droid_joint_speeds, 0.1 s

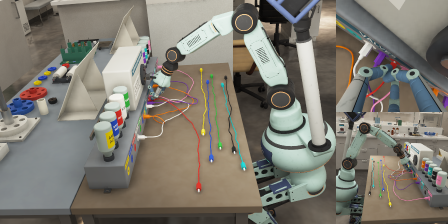R joints 22 6 105 20 26 56, 556 -190 61, 51 -13 -85, -7 -99 11, 5, tips 0 -7 144, -10 -6 127, -5 12 149. Torso joints 12. Base. Camera 560 1313 767, -4 -88 -47, -99 9 -9

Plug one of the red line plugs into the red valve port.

[-0.01, -0.01, 0.02, 0.00, -0.01, 0.00, 1.00, 0.000, 0.000, 0.000, 0.000, 0.000, 0.000, 0.000, 0.000, 0.000, 0.000, 0.000, 0.000, 0.00]
